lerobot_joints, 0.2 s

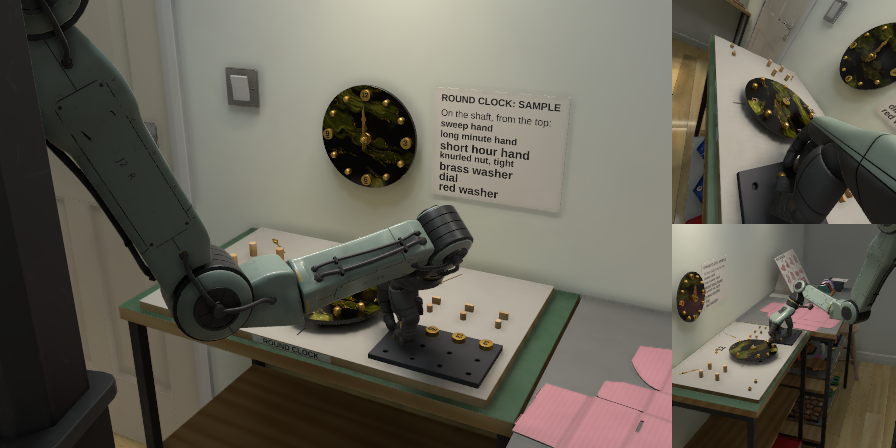R joints 52 16 82 37 -91 -79, 477 -311 883, 0 0 -100, 87 49 0, 7, tips 23 37 129, 24 75 130, 8 52 89, -13 48 80. Torso joints 768. Base. Camera -572 -467 1517, 90 22 -38, 23 -97 -2
{"j1.pos": 52.5, "j2.pos": 15.8, "j3.pos": 82.3, "j4.pos": 36.8, "j5.pos": -91.5, "j6.pos": -78.6, "grip.pos": 6, "thumb_x.pos": 22.5, "thumb_y.pos": 37.3, "thumb_z.pos": 128.8, "index_x.pos": 23.7, "index_y.pos": 74.9, "index_z.pos": 130.4, "middle_x.pos": 7.8, "middle_y.pos": 52.3, "middle_z.pos": 89.3, "ring_x.pos": -13.5, "ring_y.pos": 48.5, "ring_z.pos": 79.5, "t1.pos": 768.4, "forward.pos": 0.0, "left.pos": 0.0, "turn_left.pos": 0.0}

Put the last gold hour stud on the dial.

{"j1.pos": 52.5, "j2.pos": 15.7, "j3.pos": 81.9, "j4.pos": 36.8, "j5.pos": -91.0, "j6.pos": -78.9, "grip.pos": 6, "thumb_x.pos": 22.6, "thumb_y.pos": 37.4, "thumb_z.pos": 128.8, "index_x.pos": 23.7, "index_y.pos": 74.2, "index_z.pos": 130.2, "middle_x.pos": 7.5, "middle_y.pos": 52.2, "middle_z.pos": 88.9, "ring_x.pos": -13.5, "ring_y.pos": 48.3, "ring_z.pos": 79.1, "t1.pos": 768.5, "forward.pos": 0.0, "left.pos": 0.0, "turn_left.pos": 0.0}
